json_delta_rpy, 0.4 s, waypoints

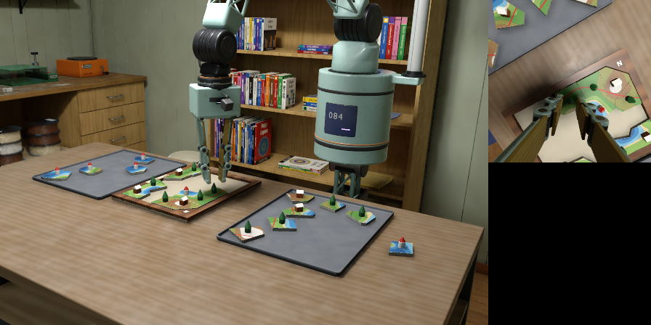R 816 -83 876, 0 0 -100, 80 -60 0, 29. Camera 1838 663 1298, -81 -51 -29, -54 84 2

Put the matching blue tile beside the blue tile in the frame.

{"arm": {"position": {"x": 4.0, "y": 154.4, "z": 5.2}, "rotation": {"roll": -0.1, "pitch": 0.4, "yaw": 1.8}}}
